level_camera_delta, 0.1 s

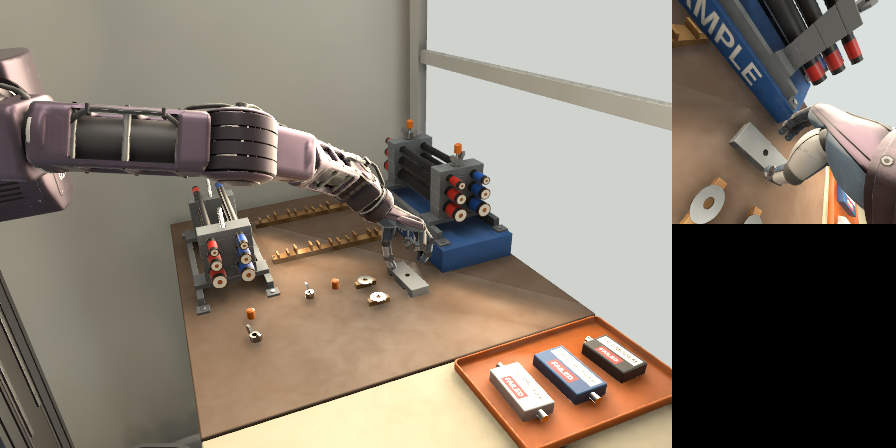R 98 481 803, 8 98 -19, 93 0 37, 46, tips 13 10 104, 20 69 105, 6 68 105, -8 33 56, -18 32 50. Base. Camera 529, -3 44 90, 100 7 0

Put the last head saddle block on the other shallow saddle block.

R501513499500500500500t500500500i500500499m499500500r500500500l500500500 B500500500
